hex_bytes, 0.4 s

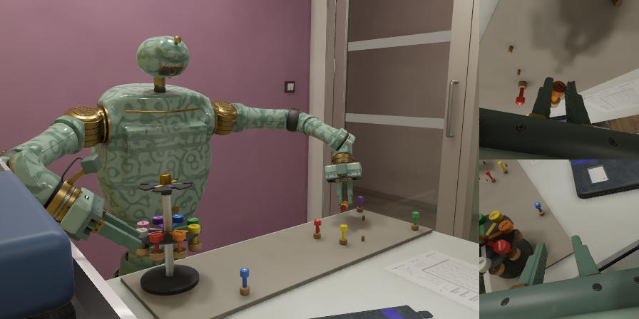R -195 266 685, 77 60 23, 28 0 -96, 36. L 332 363 1234, -5 85 -53, 92 -16 -35, 18. Base. Camera 458, 0 18 98, 100 1 0

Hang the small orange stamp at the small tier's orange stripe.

800800800800800800AB34F56BF86F67D75DFCDDBA800800800
